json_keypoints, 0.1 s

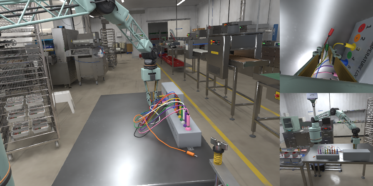R 790 -678 28, 0 0 -100, 14 -99 0, 19. Base. Camera -520 -578 473, 96 -1 -27, -3 -100 -6
{"arm": {"points": [790.3, -677.6, 147.8, 787.2, -658.6, 27.8, 792.8, -696.7, 27.8]}, "base": [0.0, 0.0, 0.000]}

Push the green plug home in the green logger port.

{"arm": {"points": [790.2, -677.5, 147.6, 788.5, -667.4, 27.6, 791.4, -687.6, 27.6]}}
